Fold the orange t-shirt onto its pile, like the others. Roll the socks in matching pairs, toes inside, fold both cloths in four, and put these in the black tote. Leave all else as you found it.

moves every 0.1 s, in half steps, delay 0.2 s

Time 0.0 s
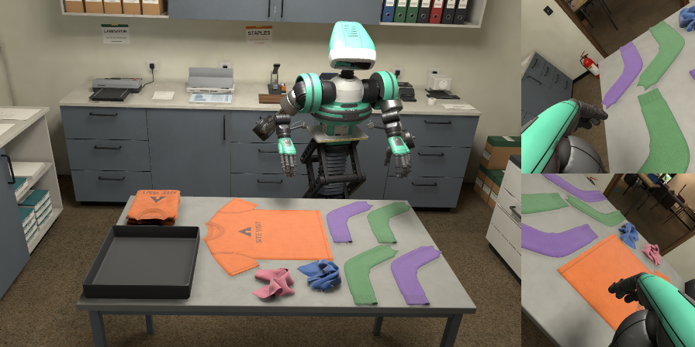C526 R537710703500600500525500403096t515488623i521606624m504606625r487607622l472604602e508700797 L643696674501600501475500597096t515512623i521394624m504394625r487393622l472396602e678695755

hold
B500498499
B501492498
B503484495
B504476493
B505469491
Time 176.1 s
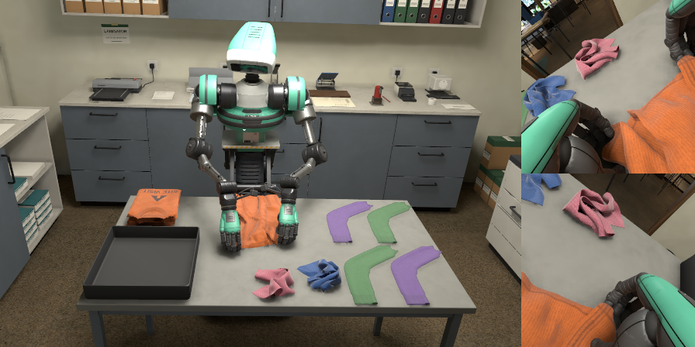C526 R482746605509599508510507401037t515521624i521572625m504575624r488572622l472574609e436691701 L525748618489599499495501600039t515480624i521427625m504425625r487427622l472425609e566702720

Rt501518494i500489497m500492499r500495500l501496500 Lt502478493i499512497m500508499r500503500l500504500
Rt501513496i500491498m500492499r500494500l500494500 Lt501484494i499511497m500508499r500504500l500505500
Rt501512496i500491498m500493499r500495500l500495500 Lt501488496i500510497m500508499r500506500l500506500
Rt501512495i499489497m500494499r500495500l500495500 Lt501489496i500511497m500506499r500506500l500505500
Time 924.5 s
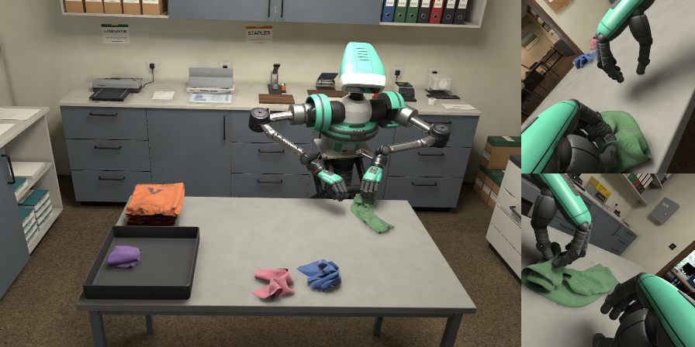C526 R591736685526594478573466441026t515527624i521567625m504567625r487568621l473570610e500675762 L625740697493599487550515585001t516455620i521440624m504439623r488439622l472437609e721686756

L498500497526500484500t500498500i500505499r500503500l500503500
L498500497526500484500t500498500i500504499r500502500l500502500
L498504497524500485500t499503501i500501500m500500501r500499500l500499500
L498504497524500485500t499510502i500497500m500496501r500494500l500494500
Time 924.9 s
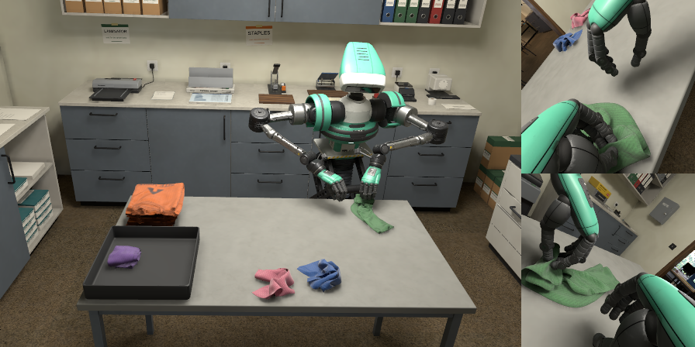C526 R591736685526594478573466441026t515527624i521567625m504567625r487568621l473570610e500675762 L625740696505600508550491586002t516457621i521441625m504440624r487443622l472441609e712679749

L499506498522500486500t499513503i500495501m500495501r500493500l500493500
L499506498522500489500t499512502i500494501m500495501r500494500l500494500
L500506500520500490500t500507501r500496500l500496500
L500506500517500490500t500504500i500496500m500497500r500496500l500496500
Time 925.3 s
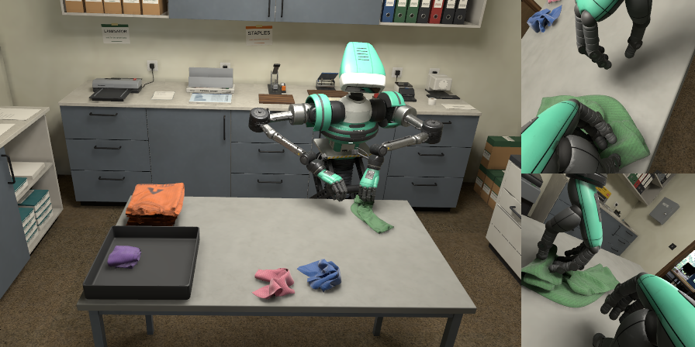C526 R591736685526594478573466441026t515527624i521567625m504567625r487568621l473570610e500675762 L625741697515596525548471583018t515469624i521436625m504436625r487436622l472434609e704678745

L499508498517500490500
L499506498514500492500t500502500
L500504500m500499500
Lm501499500
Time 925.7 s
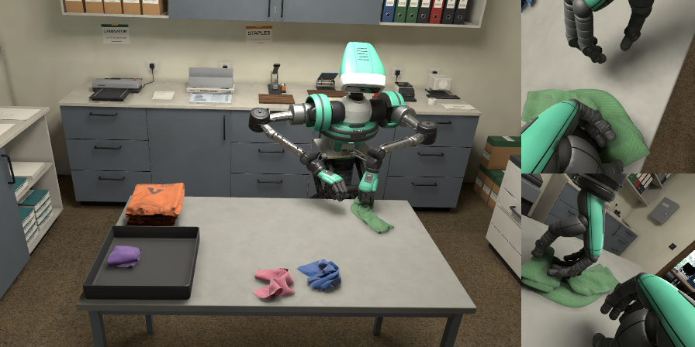C526 R591736685526594478573466441026t515527624i521567625m504567625r487568621l473570610e500675762 L625743697521591536546459579025t515473624i521433625m504433625r487432622l472430609e699678743

L501500502500500500500
hold
Lm500498501
L502500503i500499500
L505500511498500501500e514492503
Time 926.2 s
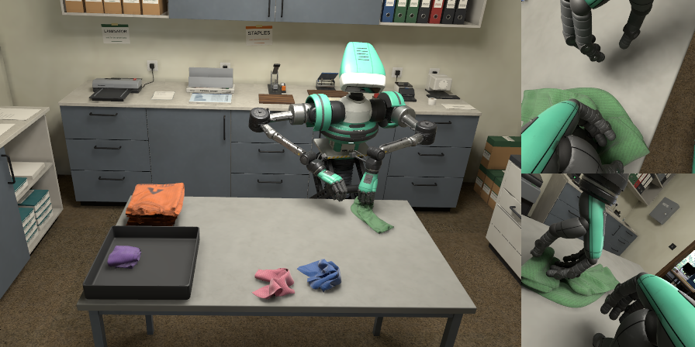C526 R591736685526594478573466441026t515527624i521567625m504567625r487568621l473570610e500675762 L625743697522590537546457578026t515474624i521433625m504433625r487432622l472430609e697678743

L509500518t500501500i500499500m500498500r500499500l500499500
L513500520498500501500
L511500519497500502500i500499500
L511500519497500502500
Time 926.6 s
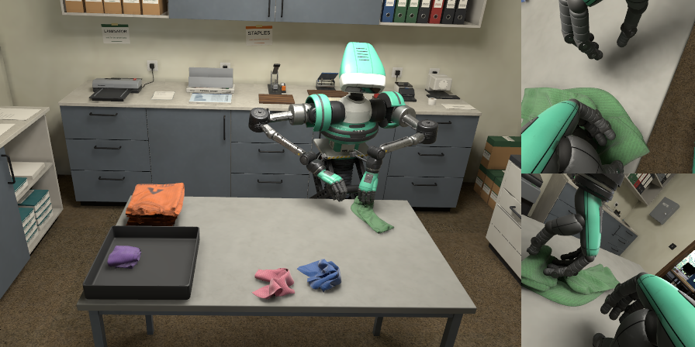C526 R591736685527594478573466441026t515527624i521567625m504567625r487568621l473570610e500675762 L626743699521591536546458578027t515474624i521432625m504432625r487432622l472430609e700677744

L511500519i500499500m499499500
L511500519498500501500
L511500519497500502500t500501500i500499500m500498501r500499500l500499500
L511500519
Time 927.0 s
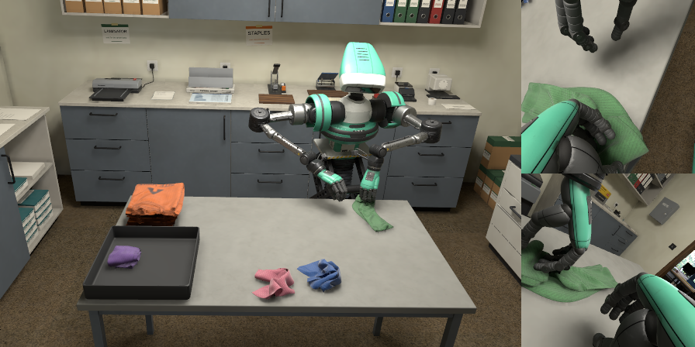C526 R591736685527594478573466441026t515527624i521567625m504567625r487568621l473570610e500675762 L628743703520592534546461579029t515475624i521431625m504431625r487431622l472429609e705677745

L513500520498500501500
L513502520498500501500
L511502519498500501500t500501500i500499500r500499500l500499500
L510500520498500501500
